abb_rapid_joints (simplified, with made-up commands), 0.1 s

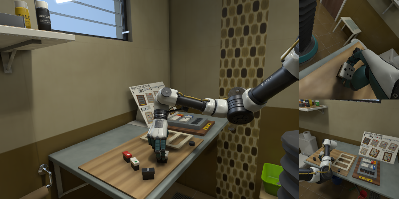R joints 19 42 89 78 -96 -70, 435 -375 43, 0 1 -100, 23 97 1, 41, tips 15 19 124, 24 74 125, 7 74 125, -10 40 58, -21 40 53. Torso joints 365. Base. Camera 455 296 393, 3 -98 -18, -100 -3 -4
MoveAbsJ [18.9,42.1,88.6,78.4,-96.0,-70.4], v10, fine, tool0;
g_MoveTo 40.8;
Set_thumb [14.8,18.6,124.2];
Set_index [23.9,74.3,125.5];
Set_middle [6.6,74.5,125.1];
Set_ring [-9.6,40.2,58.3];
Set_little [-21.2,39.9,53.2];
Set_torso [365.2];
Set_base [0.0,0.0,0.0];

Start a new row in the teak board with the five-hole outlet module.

MoveAbsJ [19.7,45.2,92.0,81.8,-97.2,-66.6], v150, fine, tool0;
g_MoveTo 26.3;
Set_thumb [16.3,41.9,119.1];
Set_index [22.6,61.6,123.1];
Set_middle [6.1,62.6,121.9];
Set_ring [-9.7,41.0,56.6];
Set_little [-21.0,40.6,52.3];
Set_base [0.0,-0.2,0.0];
